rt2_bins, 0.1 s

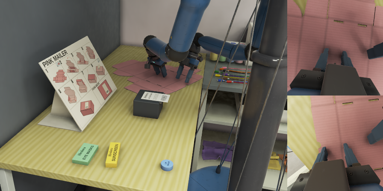R 414 -62 21, -1 37 -93, 96 25 10, 50. L 541 -13 20, 9 -45 -89, -98 -18 -1, 40. Base. Camera -668 978 617, 73 -53 -43, -57 -82 3

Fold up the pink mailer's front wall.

0 128 126 132 128 129 130 118 128 128 128 128 128 128 145 128 128 128
